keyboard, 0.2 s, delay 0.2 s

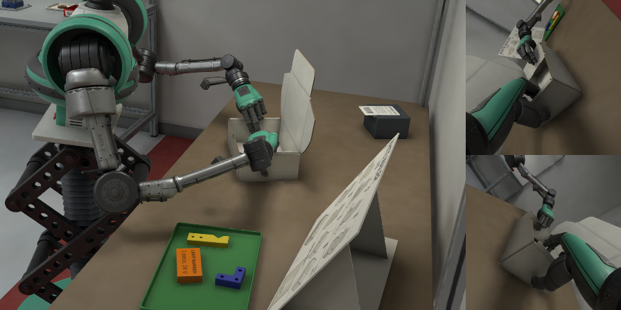R 111 693 1382, 29 81 51, -11 -50 86, 62, tips 15 9 124, 24 88 125, 6 85 125, -10 40 66, -21 39 59. L 91 704 1612, 37 91 -17, -12 23 97, 7, tips 14 -34 124, 21 -55 122, 5 -56 122, -10 -42 63, -21 -39 60. Base. Camera 748, 2 44 90, 100 -4 0

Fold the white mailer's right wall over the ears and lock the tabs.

R> x3 index 0 -2 0 L> x7
